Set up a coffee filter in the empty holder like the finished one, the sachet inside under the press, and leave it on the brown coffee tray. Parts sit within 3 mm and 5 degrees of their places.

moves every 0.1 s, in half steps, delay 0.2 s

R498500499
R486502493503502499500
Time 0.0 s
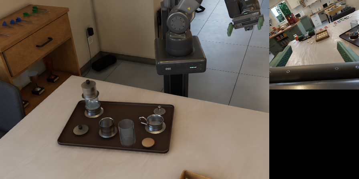C535 R598636534460507408415535540110e585550600

R468508482505504498497
R445514469510506495500
R425520455513508494500
R413526446515508493500
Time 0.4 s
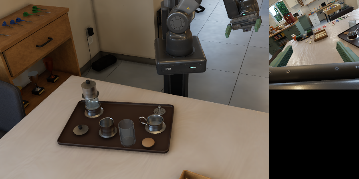C535 R592638530458511410417535543107e582549598

R410528445518510492496
R407526446518510492500
R410526445517510494500
R410526445517510494500
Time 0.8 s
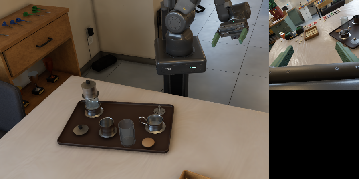C535 R573643518453524415422533553103e571547590

R410526445518510492496
R409526447518510492500
R409524447517510494500
R411524446517510494500
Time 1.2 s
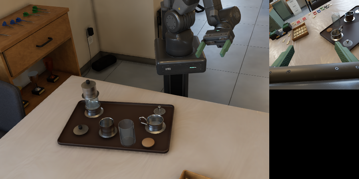C535 R554649506448538423428529563099e560546583

R411526446517510494496
R411526446518510492500
R411526446518510492500
R411524446515510493500
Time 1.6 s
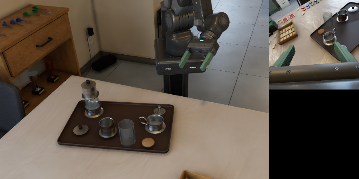C535 R533656493444552435436523573095e552547576

R411524446515510493495
R413524446517510494500
R413524448517510494500
R413524446517510494500
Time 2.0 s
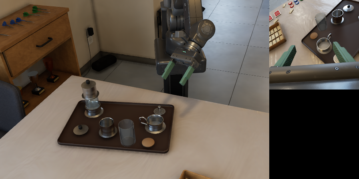C535 R516661482443561445442517579090e544551566

R413524446517512494496
R413524446517512494500
R415522447517510494500
R416524449515510493500
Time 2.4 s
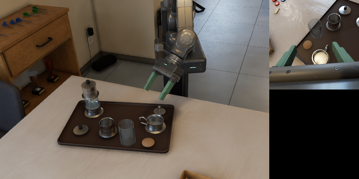C535 R497666470442570458449509586086e538557555

R418530450515510493500
R434532458512508496500
R459530472507504498497
R481518487504502500497
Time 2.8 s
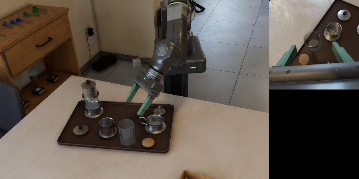C535 R480673460444577470455501589086e531567542

R495506496502500501497
hold
hold
hold
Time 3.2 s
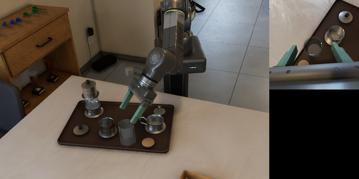C535 R477675458443578472456500590083e530569539

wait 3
R501498503
hold
R501496503
hold
R501498503
hold
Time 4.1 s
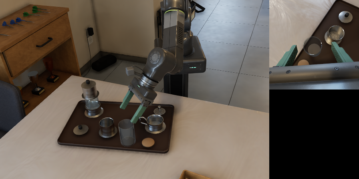C535 R477675458443578472456500590083e530569540

R498506499
R495516496
R488530491
R483542487500500500494
R483546487
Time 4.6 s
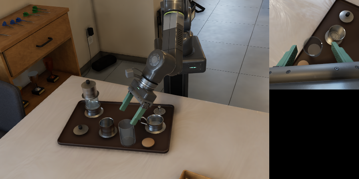C535 R475680456443578472456500590083e529572537

R486546491498500499487
R493538495
R496528499
R500516500
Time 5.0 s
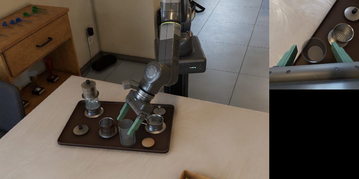C535 R473689454444578472456500590083e526578532

hold
R501500503
R501498503500500500482
hold
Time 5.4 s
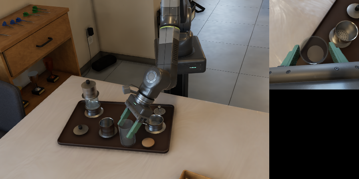C535 R473691454444578472456500590070e525580530

hold
hold
R500498500500500500493
R500498500500500500504
hold
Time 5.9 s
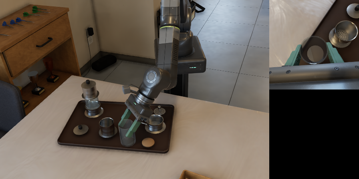C535 R473691454444578472456500590057e525580530

R501498503
hold
hold
hold
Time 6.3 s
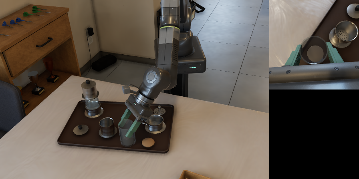C535 R473691454444578472456500590057e525580530

R504478506
R513458511500498500500
R534440523500496500500
R555436536500494500500
R570442547500492500500
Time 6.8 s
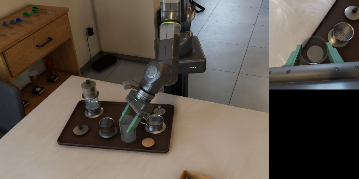C535 R476684456444578471454500589057e528574535

R578456555500490500500
R581476558500490500500
R578494555500490500500
R558514539
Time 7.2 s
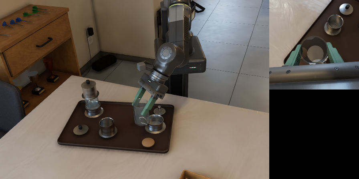C535 R492674468446578467448500586057e536562547

R532526523500498500500
R514522509
hold
hold
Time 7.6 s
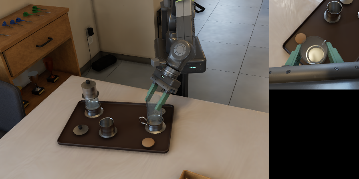C535 R500678473447577466446500584057e539561548

hold
R499498502
hold
R497498501
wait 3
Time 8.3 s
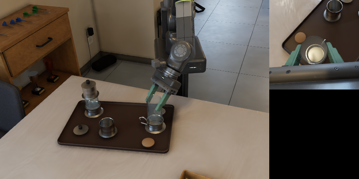C535 R500678473447578466446500584057e539561548

R501506503
R501516503
R502524501500498500500
R500526500
R499528502
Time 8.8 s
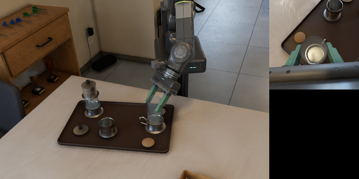C535 R500681473447578466446500584057e538563546

R501528503
R501524503
R501520503
R501512503
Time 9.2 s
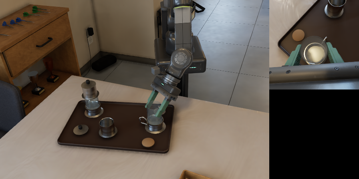C535 R500687473447578465445500584057e537566542

R501504503500500500515
R499500502
hold
hold
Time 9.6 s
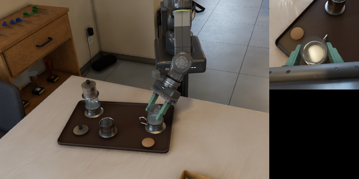C535 R500690473447578465445500584058e536567541

hold
hold
R501476503
R499454502
R487436501500504500500
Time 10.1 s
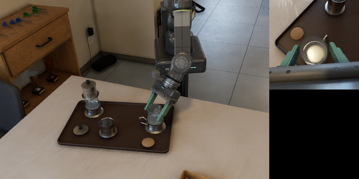C535 R500688473447578465445500584072e536566542

R468434499500506500504
R435458497500510500500
R405492497500516500508
R391512495500520500500
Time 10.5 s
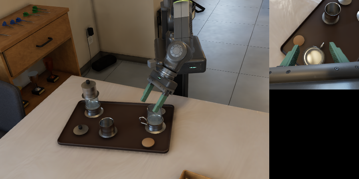C535 R493676473446578468449500586072e536561549

R391514495500518500504
R394516497500518500500
R401520497500516500500
R426524498499512502500
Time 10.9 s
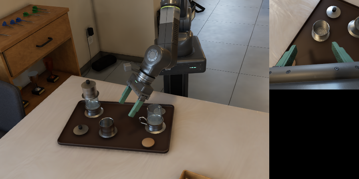C535 R469680471443578476461500592084e525567543

R456524498499506502500
R483514500
hold
hold
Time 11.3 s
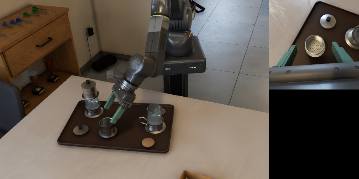C535 R457685470441578479466500594084e518573539

hold
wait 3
R504496501
hold
R502498501
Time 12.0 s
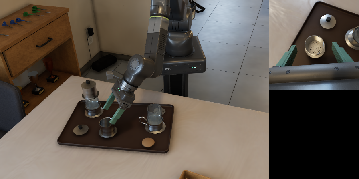C535 R458685470441578479466500594084e518572539

hold
hold
R492514499
R482532496500502500495
R476548495
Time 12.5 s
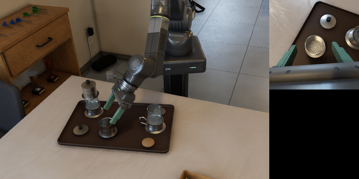C535 R457686470441578479466500594084e518573538

R476554495500500500486
R482550497
R493538497
R500518500
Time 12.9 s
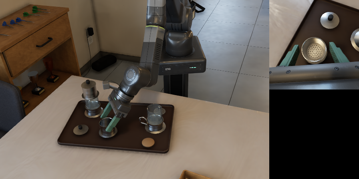C535 R452697469441578480467500594070e512581533

hold
hold
R499498502500500500481
hold
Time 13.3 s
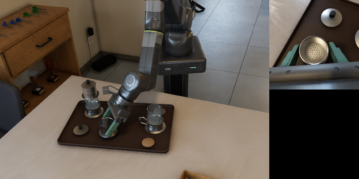C535 R452700469441578479467500594070e511583532

R502498501
hold
hold
hold
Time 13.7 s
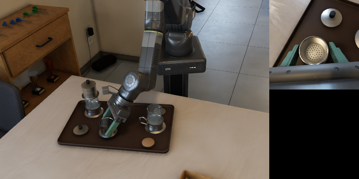C535 R452700468441578480467500594058e511583532

hold
R501496503499500502491
hold
hold
hold
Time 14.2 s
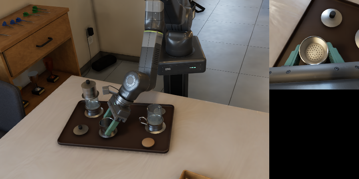C535 R452700468441578479467500594058e511583532

R507482503
R516462502
R538446506
R559438507500502500500
R576436509
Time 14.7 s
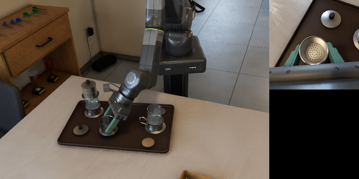C535 R454695469441578479467500594058e515578535

R582442509
R584444510500502500500
R584444510
R584444510
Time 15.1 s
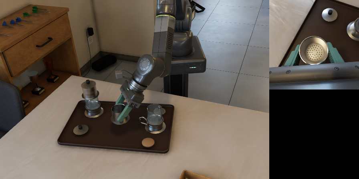C535 R470682470440578480468500595058e527568541

R584450510500502500500
R586464511
R584484510
R561504508
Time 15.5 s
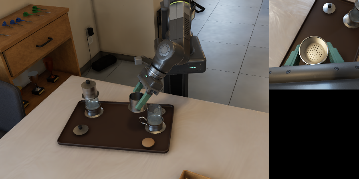C535 R488671473440578480469500595058e538561548

R533518504
R512516502
hold
hold
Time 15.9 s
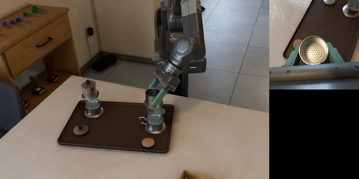C535 R500672474440578481469500595058e543562548

R499498502
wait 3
R499500502
hold
R499498502
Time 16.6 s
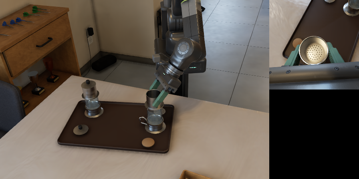C535 R500673474440578480469500595058e543562548

hold
R499498502
R499502502
R502508501
R502512501
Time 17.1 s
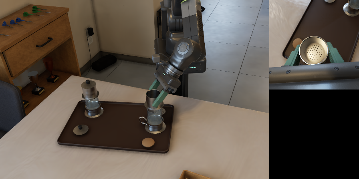C535 R499673474440578480469500595058e543562548

R501512503
R499512502
R499512502
R499510502
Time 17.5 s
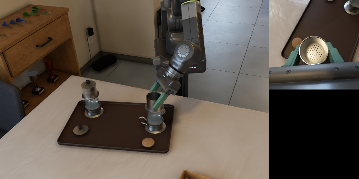C535 R499676474440578480469500595058e543563546

hold
R501500503500502500513
hold
R500498500
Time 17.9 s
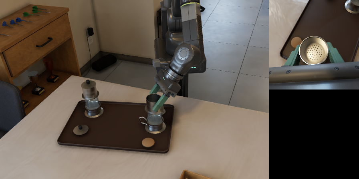C535 R499678474440578481470500595058e543564545

hold
hold
hold
hold
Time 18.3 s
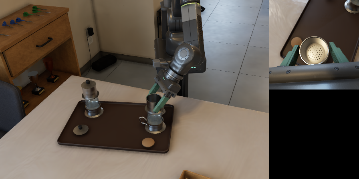C535 R499678474440578481470500595071e543564545

hold
R501478503
R501456503
R499440497499508497500
R496440492499518497500
R497456486501528498500
R495476485501534498497
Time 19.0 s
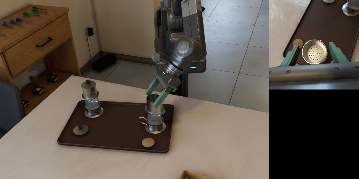C535 R499668473440578483474501596071e543560549

R496488483499536497500
R495488485499536497500
R495490485499536497500
R496490483499536497497
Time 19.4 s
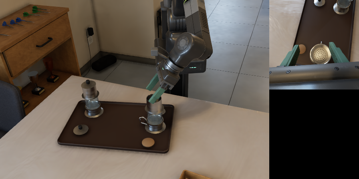C535 R498663469439579498498501600070e544565544

R497490484501536498500
R497490484500536500500
R497490484498536499500
R497490484499536497500
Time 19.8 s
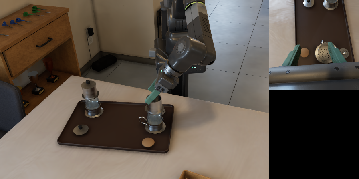C535 R497661466442581514525501597065e543572536

R497488484499536497500
R497492484499536497496
R496502482499536497500
R497516480499536497495
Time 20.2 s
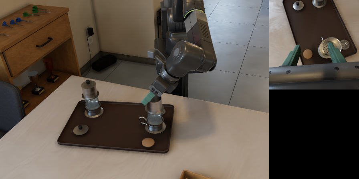C535 R497659462450582528550501586065e541580529

R496546477499534497500
R496574475499530497500
R496592475501522498500
R497598480500514500500
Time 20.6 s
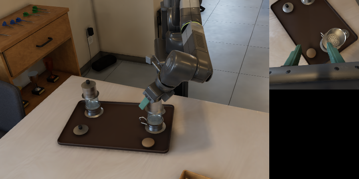C535 R496666457460583540571500570060e538595518

R497600484500508500500
R497594486498506499500
R497574490
R498548495
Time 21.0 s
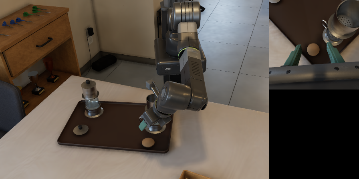C535 R496687452465583544578500563060e536611510

R501520498
R500506500
hold
R501498503
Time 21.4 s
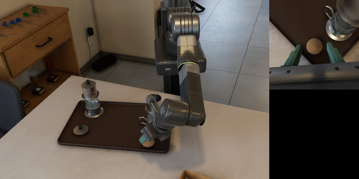C535 R495697451466583544579500562060e536616509

R500500504
R496512509
R490526515
R490530515
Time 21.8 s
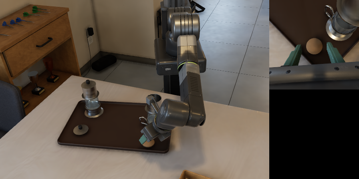C535 R495698451466583544578500562060e536616509

R493528512
R497518507500498500500
hold
hold
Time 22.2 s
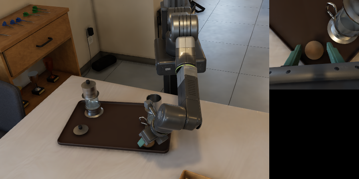C535 R493704454465583544578500562060e535616509

R499498502500500500482
hold
hold
R502498501
hold
